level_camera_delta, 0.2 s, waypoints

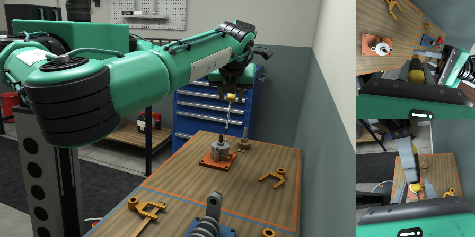R 156 177 739, 18 74 65, 96 0 -27, 41. L 162 153 765, -21 70 -68, -20 -71 -67, 29. Base. Camera 398, 1 32 95, 100 -4 0

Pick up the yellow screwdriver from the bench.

R500500500500500500511 L500500500500500500471 B500500500
